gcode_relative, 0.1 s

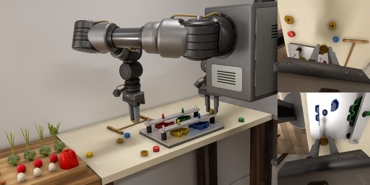R 371 -92 920, 0 0 -100, 97 26 0, 29. L 480 250 935, 0 1 -100, 100 -4 0, 27. Base. Camera -559 850 1347, 83 -50 -24, -53 -84 -8

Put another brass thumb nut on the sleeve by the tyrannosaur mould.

T1 G91 G1 X0.0 Y0.0 Z0.0 A0.0 B0.0 C0.0 S18.5
T2 G91 G1 X0.3 Y-16.2 Z4.2 A0.1 B-0.1 C3.9 S18.4
